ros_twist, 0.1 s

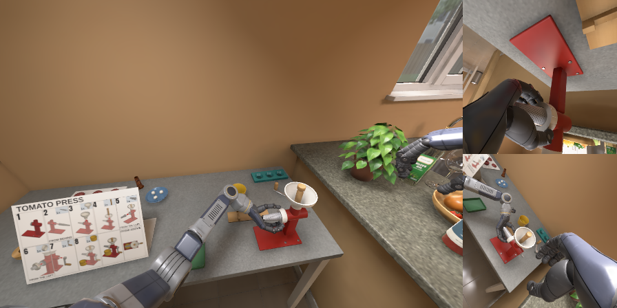R 404 -364 506, 0 0 -100, 76 65 0, 42, tips 15 18 124, 21 76 125, 4 75 126, -12 76 122, -28 78 109. L 554 -148 148, 23 -97 3, 54 15 83, 52, tips 15 -14 124, 21 -80 125, 4 -81 125, -12 -80 122, -27 -81 110. Base. Camera 123 7 723, 84 9 -54, 11 -99 0

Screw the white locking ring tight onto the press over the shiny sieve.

right_twist: {linear: {x: 0.000, y: 0.000, z: 0.000}, angular: {x: 0.00, y: 0.00, z: 0.00}}
right_gripper: {position: 0.042}
right_thumb: {thumb_x: 0.000, thumb_y: 0.000, thumb_z: 0.000}
right_index: {index_x: 0.000, index_y: 0.000, index_z: 0.000}
right_middle: {middle_x: 0.000, middle_y: 0.000, middle_z: 0.000}
right_ring: {ring_x: 0.000, ring_y: 0.000, ring_z: 0.000}
right_little: {little_x: 0.000, little_y: 0.000, little_z: 0.000}
left_twist: {linear: {x: 0.000, y: -0.004, z: 0.002}, angular: {x: -0.18, y: 0.70, z: -0.02}}
left_gripper: {position: 0.036}
left_thumb: {thumb_x: 0.005, thumb_y: -0.061, thumb_z: -0.004}
left_index: {index_x: 0.001, index_y: 0.034, index_z: -0.004}
left_middle: {middle_x: 0.000, middle_y: 0.021, middle_z: -0.003}
left_ring: {ring_x: 0.000, ring_y: 0.000, ring_z: 0.000}
left_little: {little_x: 0.000, little_y: 0.000, little_z: 0.000}
cmd_vel: {linear: {x: 0.000, y: 0.000}, angular: {z: 0.00}}
